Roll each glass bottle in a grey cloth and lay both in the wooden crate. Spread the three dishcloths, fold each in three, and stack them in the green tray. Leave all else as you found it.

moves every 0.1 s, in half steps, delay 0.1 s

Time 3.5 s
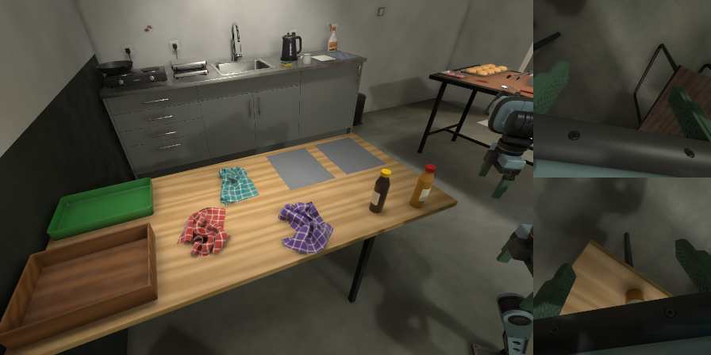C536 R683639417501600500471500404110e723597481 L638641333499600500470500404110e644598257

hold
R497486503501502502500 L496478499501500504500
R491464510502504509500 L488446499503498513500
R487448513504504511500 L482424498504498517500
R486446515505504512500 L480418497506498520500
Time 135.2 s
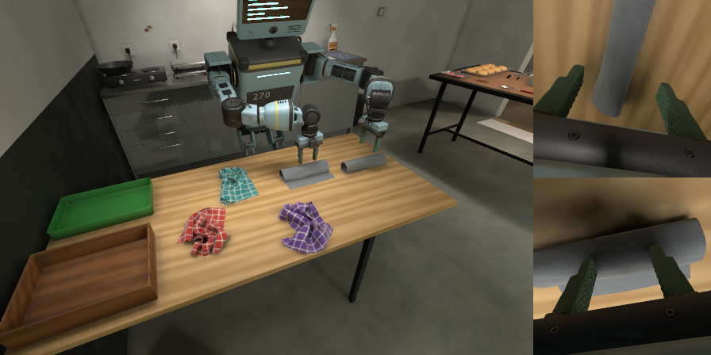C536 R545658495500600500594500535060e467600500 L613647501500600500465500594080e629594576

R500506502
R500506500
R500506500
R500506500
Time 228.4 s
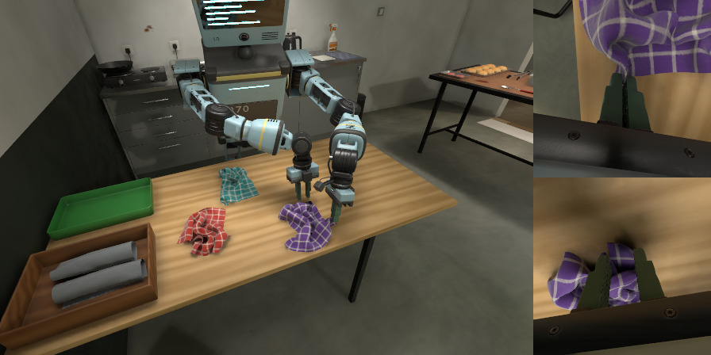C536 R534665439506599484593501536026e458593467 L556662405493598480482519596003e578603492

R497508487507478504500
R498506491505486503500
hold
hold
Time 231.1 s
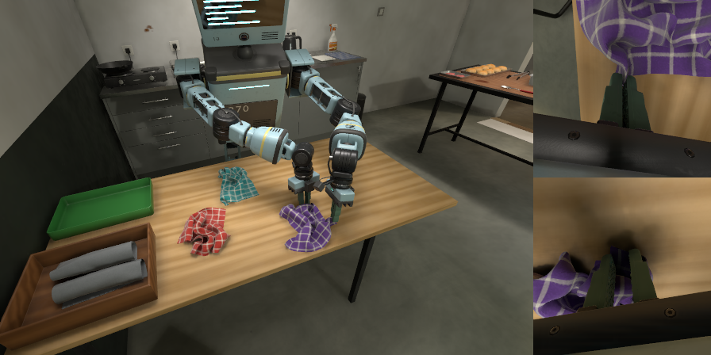C536 R535672437506599489587500549017e463600472 L556662405493598480482519596003e578603492

hold
R502506500502500500496
hold
R501506502500500498497
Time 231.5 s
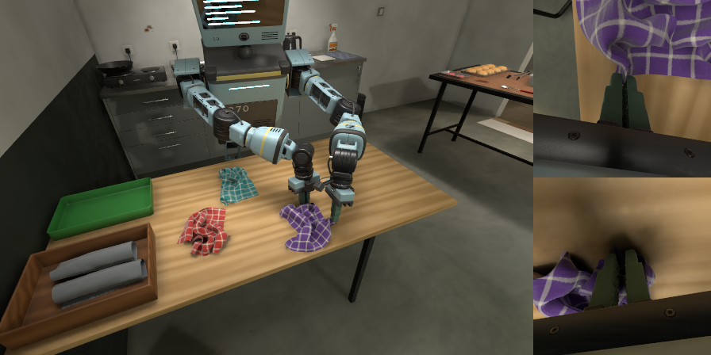C536 R535672437505599489587501549009e463600472 L556662406493598480482519596003e578603492

hold
R500508500500500500495
hold
R500506502
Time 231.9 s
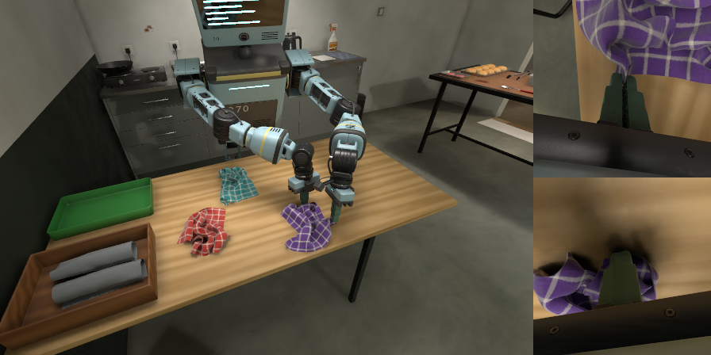C536 R535672437505599489587501549000e463600472 L556662406493598480482519596003e578603492

hold
hold
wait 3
R499494506 L503494503
R498482510 L508486508
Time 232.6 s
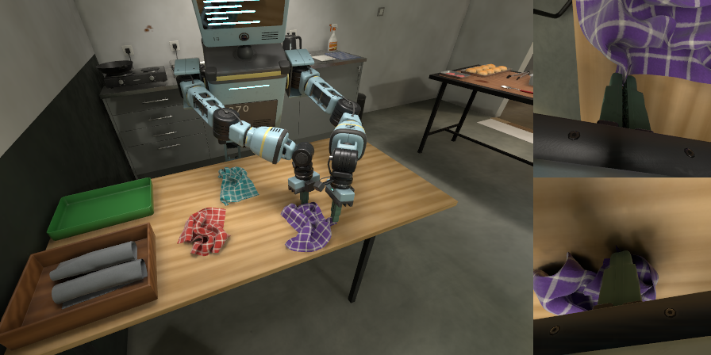C536 R535672437505599489587501549000e463600472 L556662405493598480482519596003e578603492

R498472508 L510480511
R496470507 L507482512
R496470509 L508484510
R496472509 L508484508
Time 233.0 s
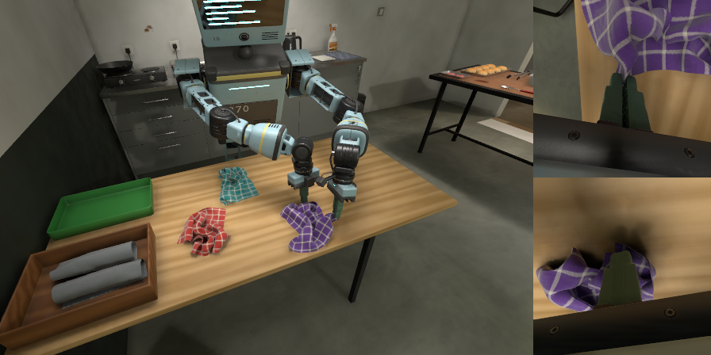C536 R535667438505599489587501549000e460597469 L557659407493598479482519596003e582601493

R498470510 L508484510
R498470510 L508484510
R496470509 L510482511
R496470507 L510482511
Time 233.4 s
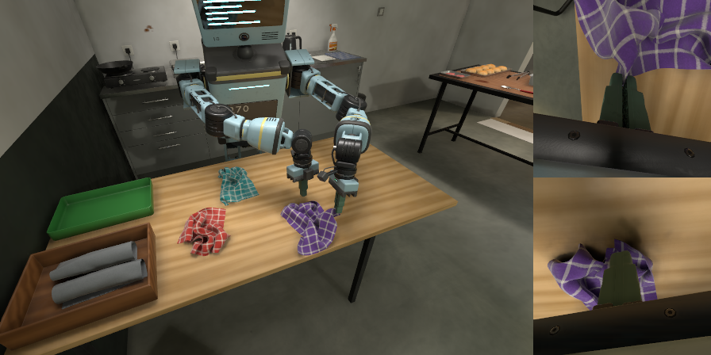C536 R534661440505599489587501549000e457593467 L559655409493598480482519596003e585600495

R498472510 L508484510
R498472510 L508484508
R497484505 L505490505
hold
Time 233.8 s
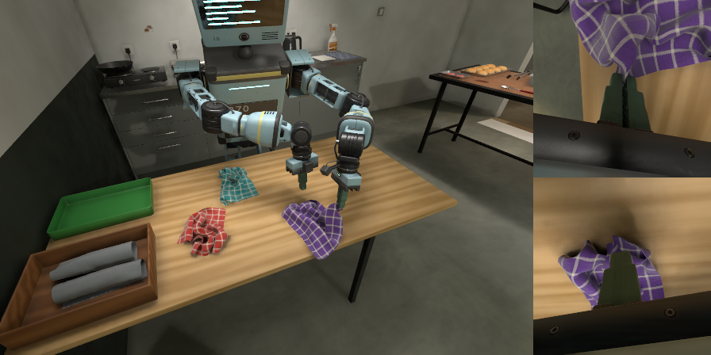C536 R533654442505599489587501549000e455590465 L561651412493598479481519596003e588599497

R500500500
hold
hold
hold
hold
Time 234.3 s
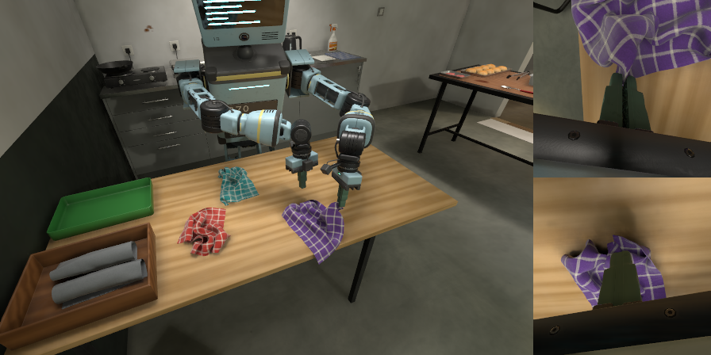C536 R533653442505599489587501549000e455589465 L561651412493598480481519596003e588599497

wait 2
R482490506502508499540 L504506507504498501500
R464480514504516499500e462496479 L509510513505496503500
R456474514506518501500 L511512515505494505500
R457476516506518501500 L509512514507492506500
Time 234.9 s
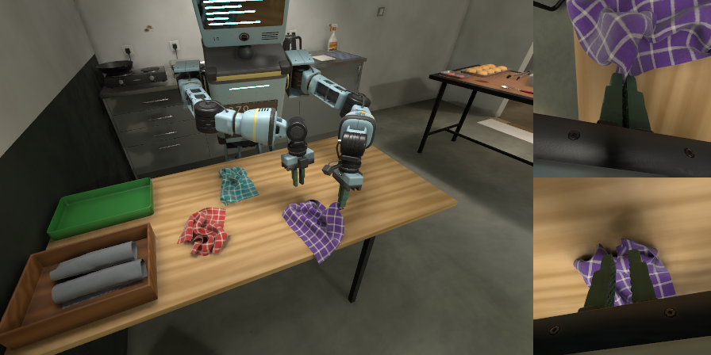C536 R528651444505599491591500542023e451588463 L562653413492598482479516596003e589599497

R459476517506520501500 L511512513507492504500
R459478517506520501500 L511512513507494504500
R457476515506518501500 L511512515507494504500
R457474516506518501500 L509512514505494505500
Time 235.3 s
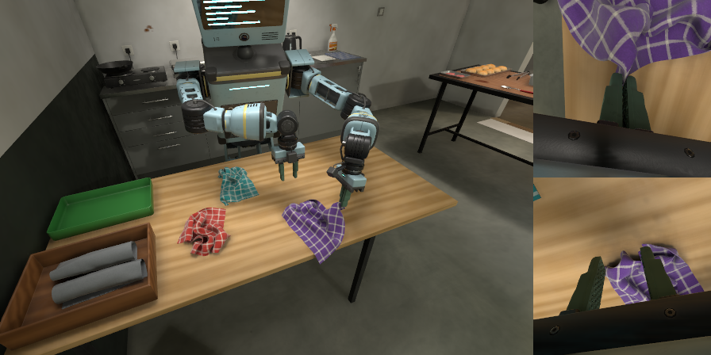C536 R519645448503600494596499529040e442586459 L565655416490599486474511596003e590600499

R459474517506518501500 L509514514505494505500
R459476517506518501500 L511514515507492504500
R459476517506518501500 L511512515507492504500
R457476515504518501500 L511512515507494506500
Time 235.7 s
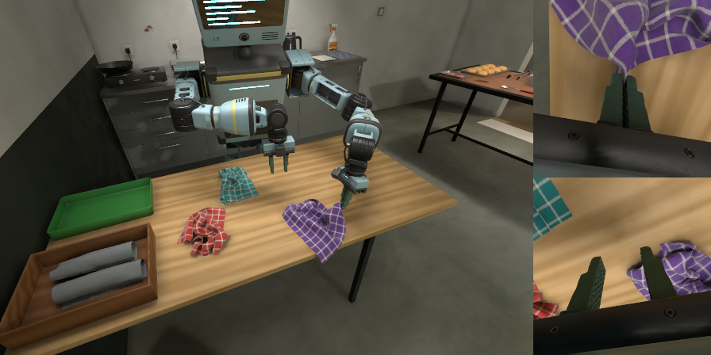C536 R510640451502600497599499515040e433584457 L567658420487599490468505595003e591602500

R457476515504520501500 L511512515507494506500
R461478515506518501500 L509512513505494503500
R475486510504510501500 L504508507
L501502502502498500500
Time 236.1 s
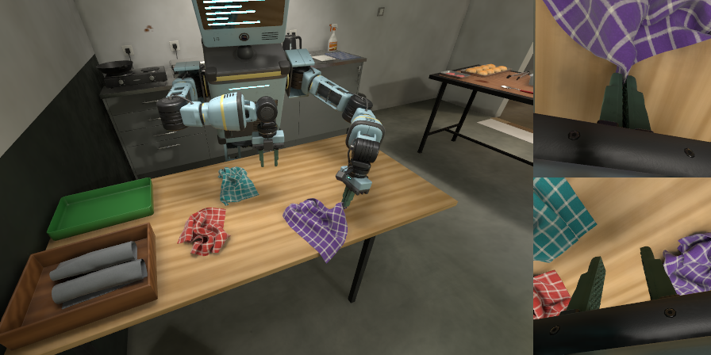C536 R501635454501600500600499502040e424581456 L569660422484599493464500593003e593603502

hold
hold
L500500500
B496504503
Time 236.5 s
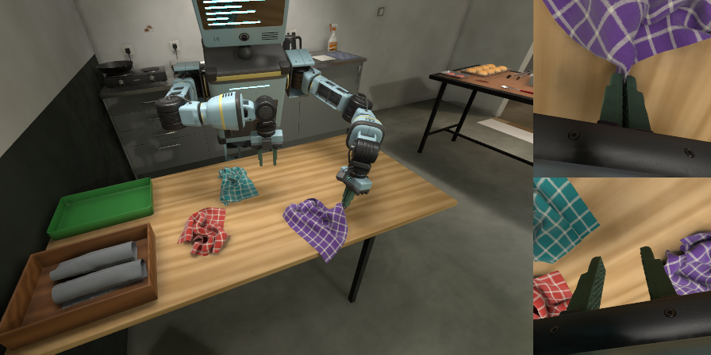C536 R501635454501600500600499502040e423581456 L569661423484599494464500593003e593603502

B488510508
B479517514
B472524518
B466529522
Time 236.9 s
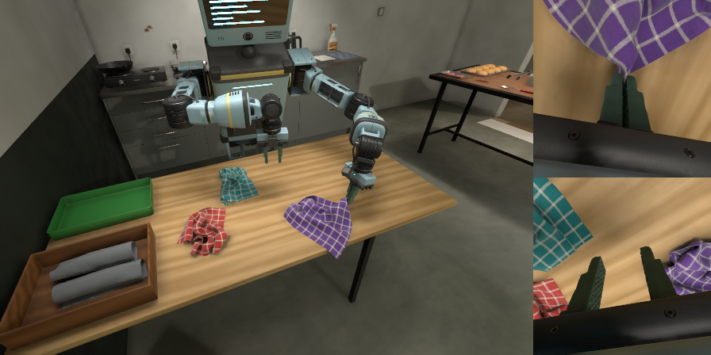C536 R508635462501600501600499505040e428581460 L577661432484599494461500592003e597603510

B463531525
B461532526
B462532525
B464530523
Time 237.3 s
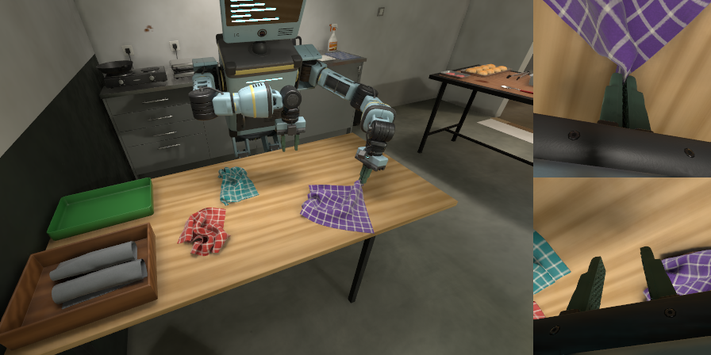C536 R525635483501600501599499512040e446581475 L596661459485599492454500589003e610603536

B469526521
B475521517
B483515512
B491507506
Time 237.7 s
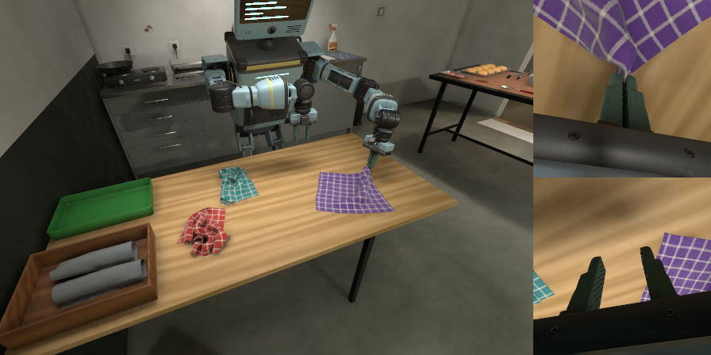C536 R538635502500600500598500518040e460581489 L610660481485598491449500586003e620603561

hold
hold
hold
hold
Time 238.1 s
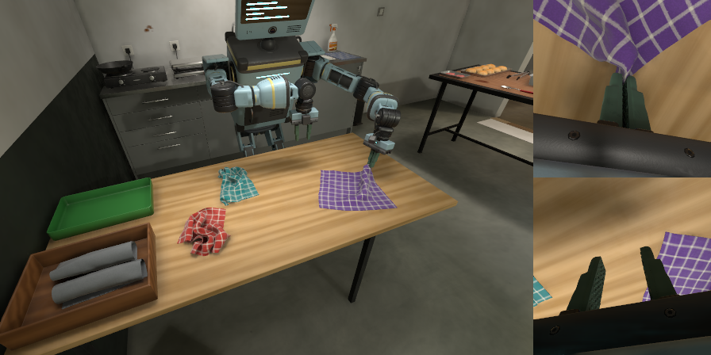C536 R539635502501600501598499519040e462581491 L611661482485599492449500586003e622603565

hold
hold
hold
L496504516500498500500
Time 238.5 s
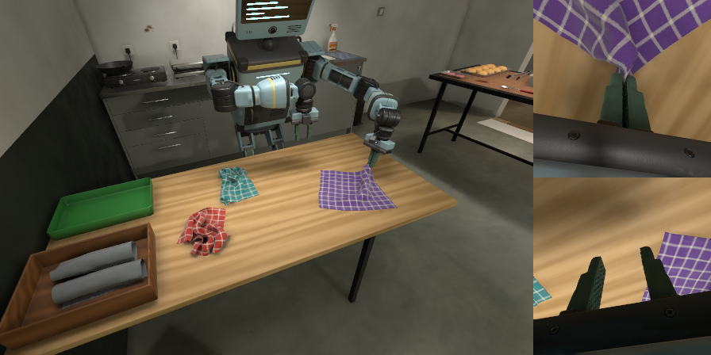C536 R539635503501600501598499519040e462581491 L611660483485599491449500586003e622603565

L492506533500496500500
L492508541500494500500
L490508541500494500500
L490508541502494500500
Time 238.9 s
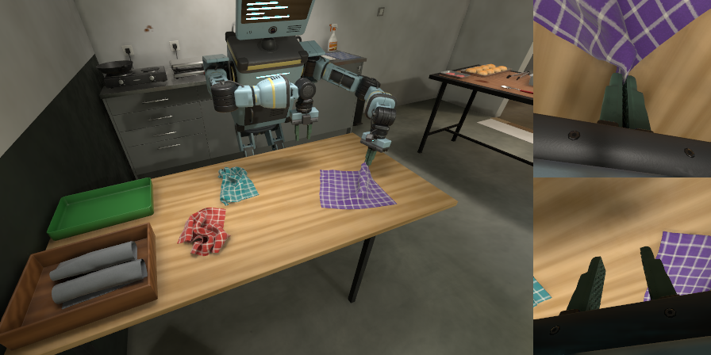C536 R539635503501600501598499519040e462581491 L610662490486599491446500584003e625604571

L491506539501494502500
L490508541500494502500
L490508541500494500500
L491508539
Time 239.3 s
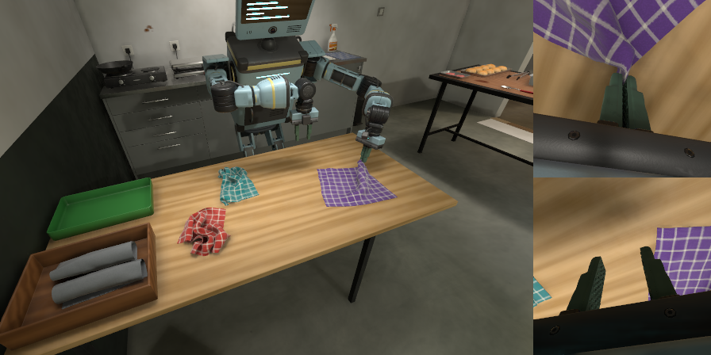C536 R539635503501600501598499519040e462581491 L608663498486598490443500582003e630606579

L491508539502496500500
L493508539500494500500
L493508539500494500500
L491506539500494502500
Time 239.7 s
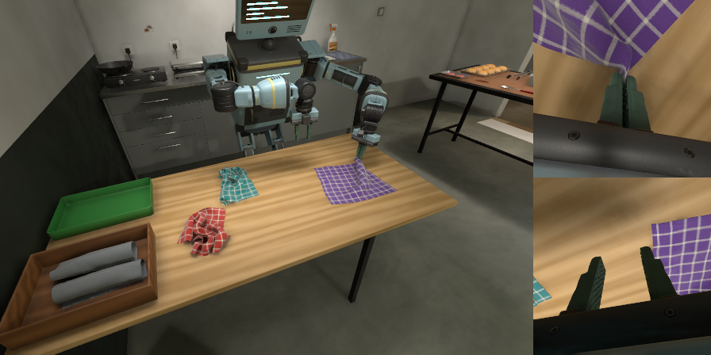C536 R539635503501600501598499519040e462581491 L606665507487599489440500580003e633606586

L491506537
L494504523502496500500
L498502508
hold
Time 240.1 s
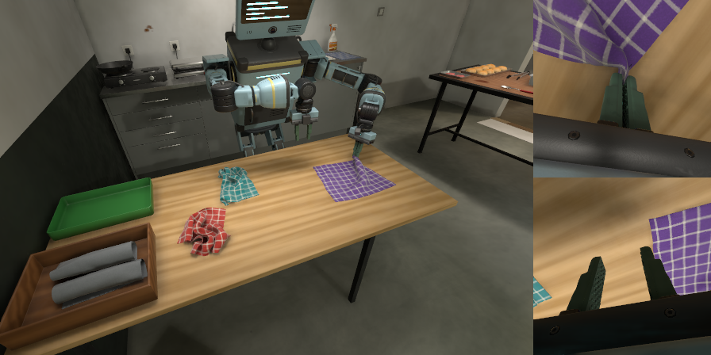C536 R539635503501600501598499519040e462581491 L605666513486598489437500578003e636606592

hold
L502502519
L503502538
L505504547
L503504546
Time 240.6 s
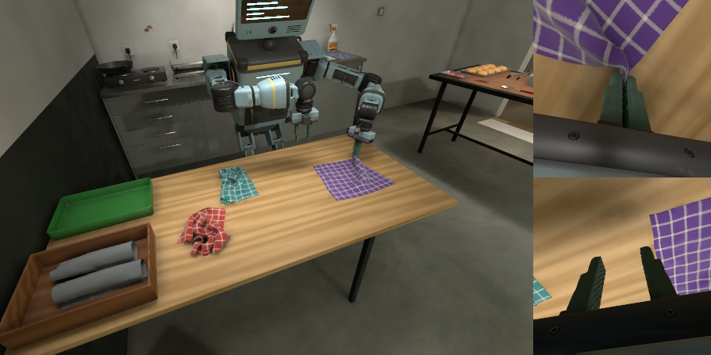C536 R539635503501600501598499519040e462581491 L605667517487599489437500578003e637606596

L503504546
L503504546
L503504546
L503504546
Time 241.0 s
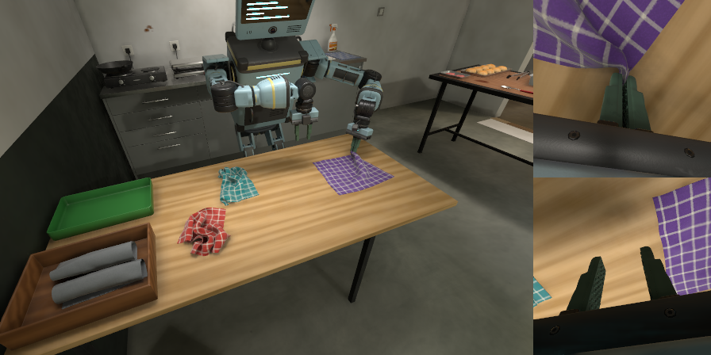C536 R539635503501600501598499519040e462581491 L606667527486598489437500578003e639604605

L505504547
L506504545
L503504546
L502504542
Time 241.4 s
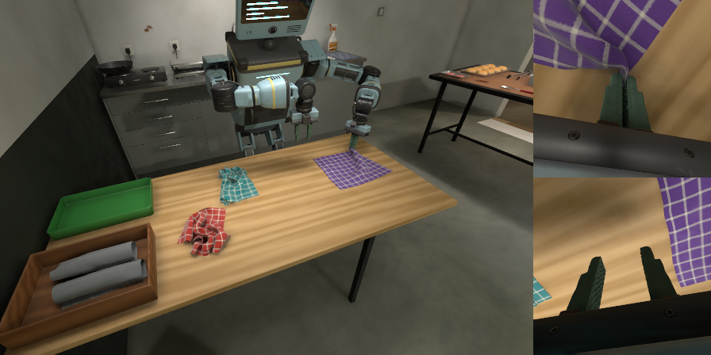C536 R539635503501600501598499519040e462581491 L607668536487598489437500578003e641601614

L502502527
hold
hold
hold
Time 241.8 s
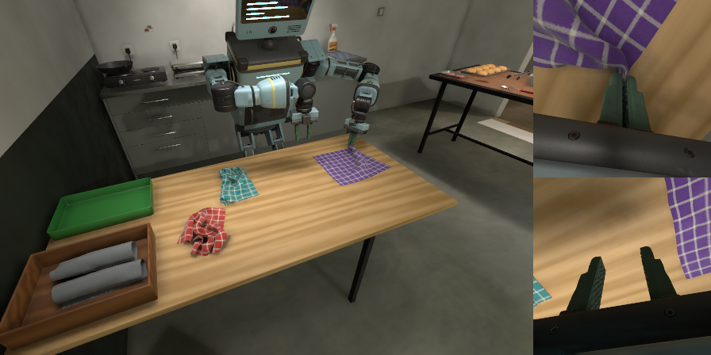C536 R539635503501600501598499519040e462581491 L607669543486598489437500578003e641599620

hold
L500500500500500500527
hold
hold
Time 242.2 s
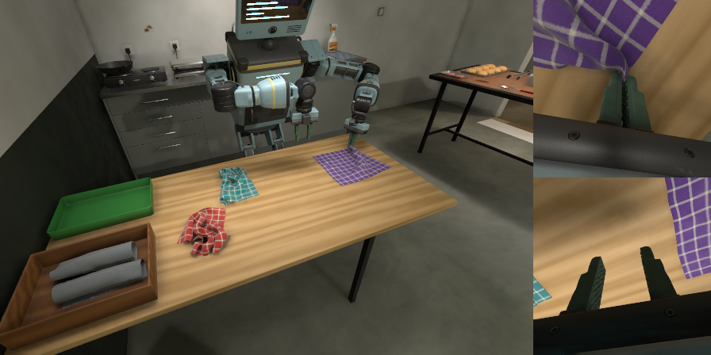C536 R539635503501600501598499519040e462581491 L607669542486598489437500578010e641599620

hold
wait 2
L500498500
L502490500
L505478503
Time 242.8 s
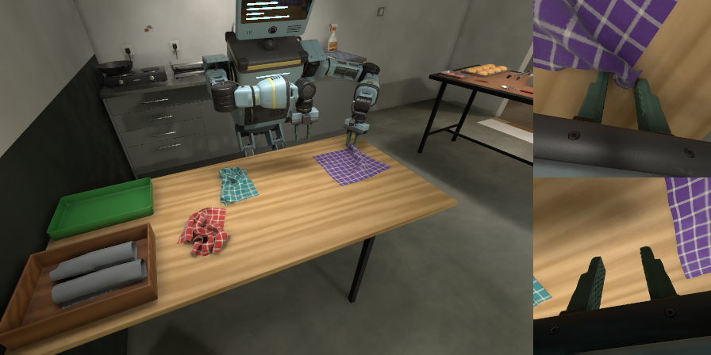C536 R539635503501600501598499519040e462581491 L607669542486598489437500578030e641599620

L507474506
L505472505500502500500
L501468502500508498500
L500464502501516496500
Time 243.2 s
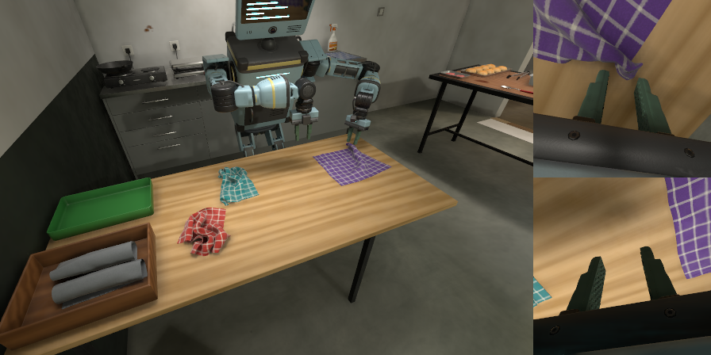C536 R539635503501600501598499519040e462581491 L608663543486598489437500578030e641597621

L496460501503518497500
L496462501503516497500
L498476500502510499500
hold
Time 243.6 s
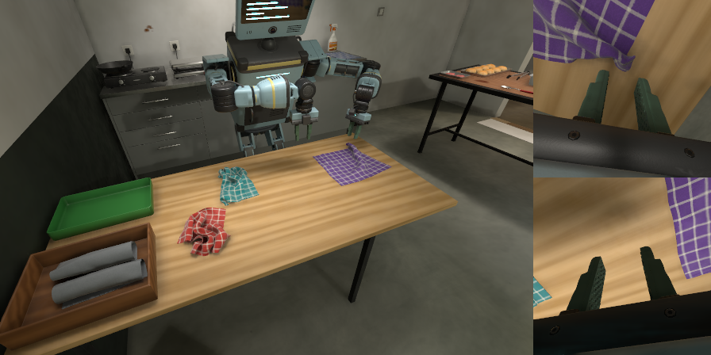C536 R539635503501600501598499519040e462581491 L608655544488599492447500585030e642595620

L500500500500502500500
hold
hold
L517508479503500497500e501502480
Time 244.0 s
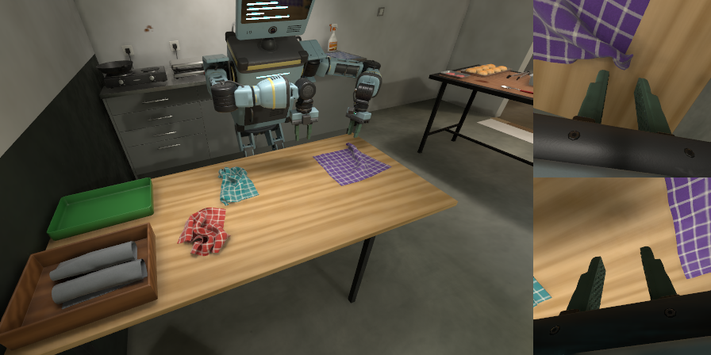C536 R539635503501600501598499519040e462581491 L608654544488599493449500586030e642595620

L535514457504500493500
L542516446504500491500
L541516450504500493500
L541516450504500493500
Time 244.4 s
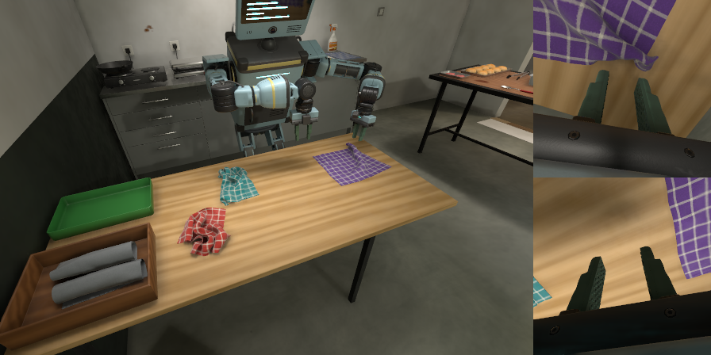C536 R539635503501600501598499519040e462581491 L614657536492600495449500586030e641597613

L538516452504500491500
L526520461
L513526472
L507530479
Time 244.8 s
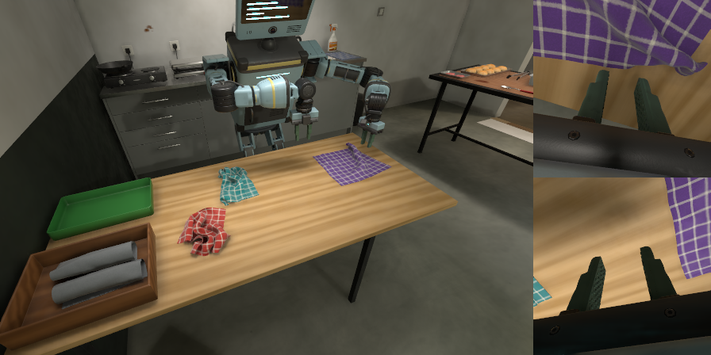C536 R539635503501600501598499519040e462581491 L621661526497600498449500586030e639601602

L505528481
L503516486
hold
hold
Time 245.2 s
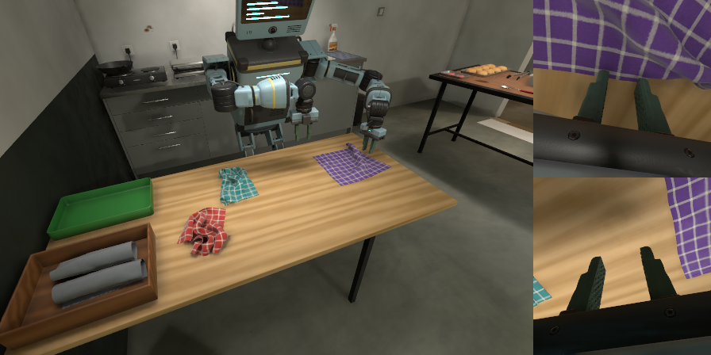C536 R539635503501600501598499519040e462581491 L622666523497600498449500586030e638603599

hold
L500510500
L498522500
L496528499
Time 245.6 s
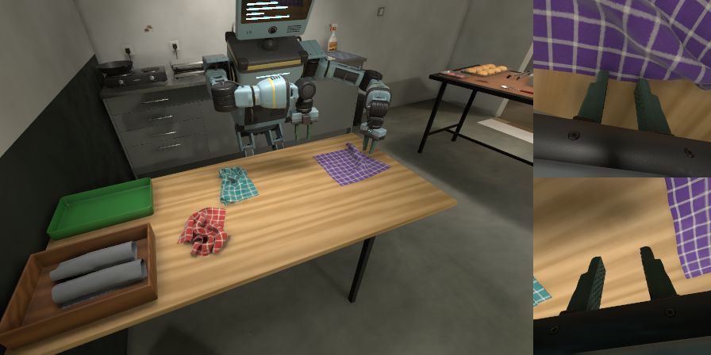C536 R539635503501600501598499519040e462581491 L622666522497600498449500586030e638603599

L496524499
L498514500
hold
hold
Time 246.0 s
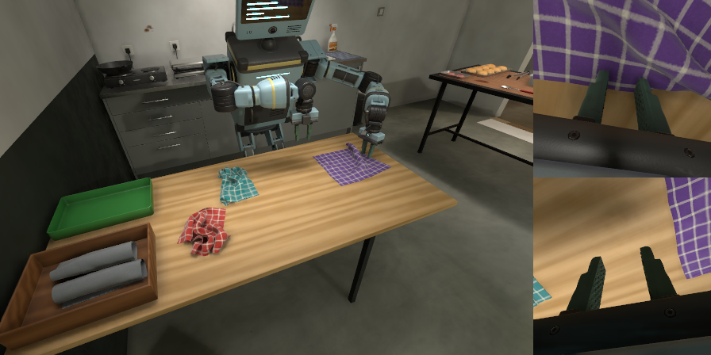C536 R539635503501600501598499519040e462581491 L621671522497600498449500586030e638605599

hold
L500502500
hold
L500504500
hold
L500504500
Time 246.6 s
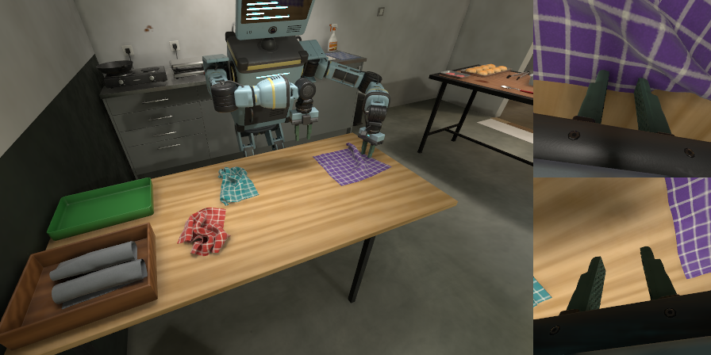C536 R539635503501600501598499519040e462581491 L622672522497600498449500586030e638605599

hold
L508504500500504500500
L517504498500508500500
L521504499500510500500
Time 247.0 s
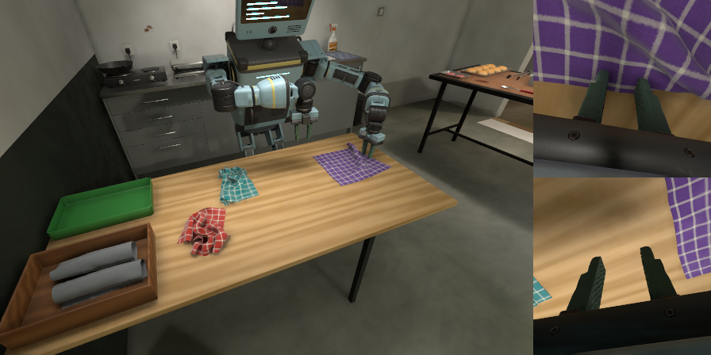C536 R539635503501600501598499519040e462581491 L622672522497600498451500587030e638606599

L521504499500512500500
L523504499500512500500
L523502499500512500500
L525504500500510500500
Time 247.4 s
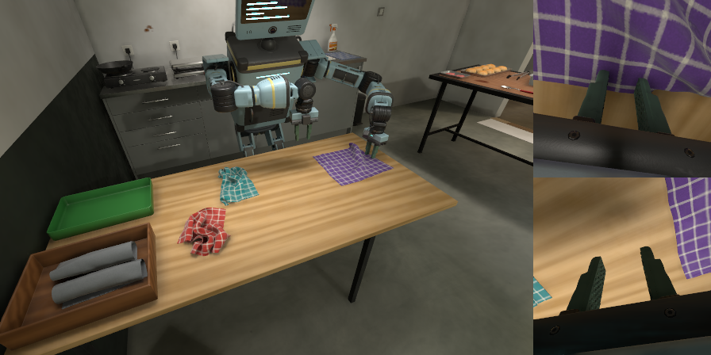C536 R539635503501600501598499519040e462581491 L627672522497600498458500591030e638605599

L523504499500510500500
L523502499500512500500
L520502501500510500500
L514504501500506500500
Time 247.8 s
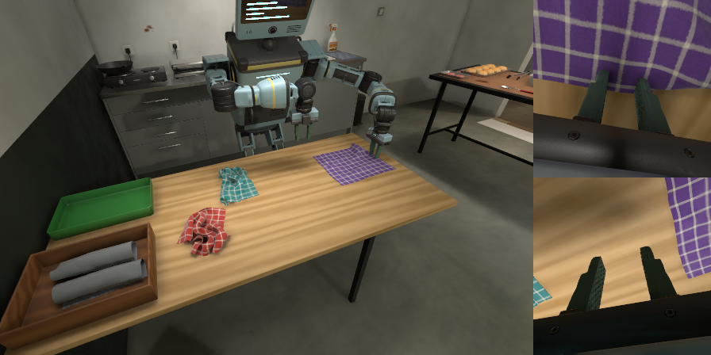C536 R539635503501600501598499519040e462581491 L631672522496600498466500594030e638605599

hold
hold
hold
L502490500
L502478500
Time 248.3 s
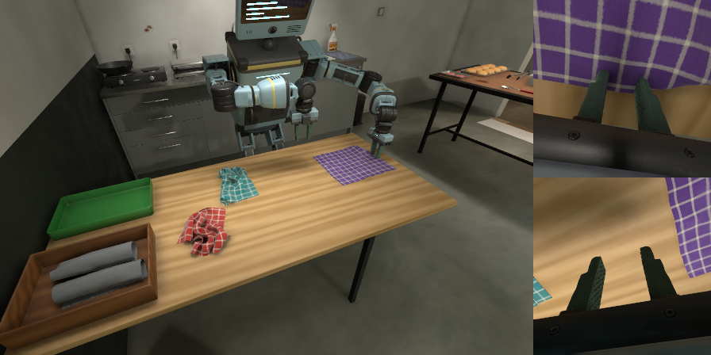C536 R539635503501600501598499519040e462581491 L632672522496600498468500595030e638605599

R498500500 L498468500
R494502499500502500500 L489468502
R488506497500514500500 L481466502
R482508496500528500500 L473464502
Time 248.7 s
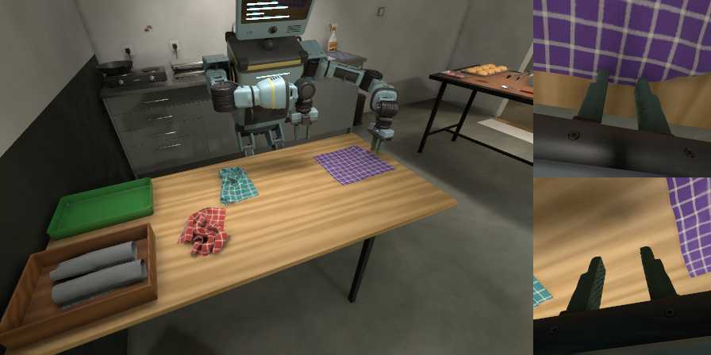C536 R538635503501600500599499515040e461581491 L630664522496600498467500595030e639602600

R479510495500534500500 L466462504
R476510496500534500500 L464464504
R474510496500534500500 L462464503
R474510496500536500500 L460464503
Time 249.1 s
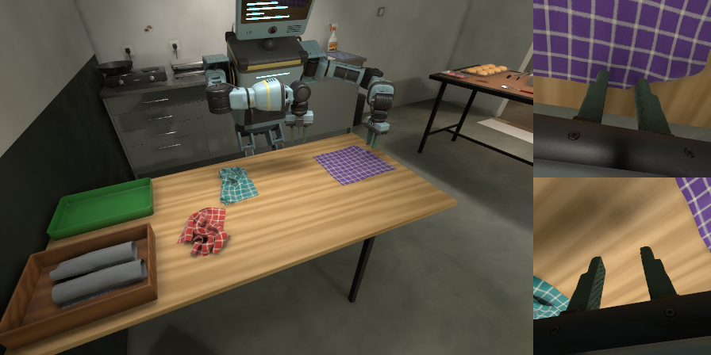C536 R533637502501600500600499492040e457582490 L624657522497600498467501595030e639601600

R475512494500536500500 L458466502
R475512494500534500495 L454470501502500500505
R477510494502532500500 L447478498
R477510494502532500500 L440488494
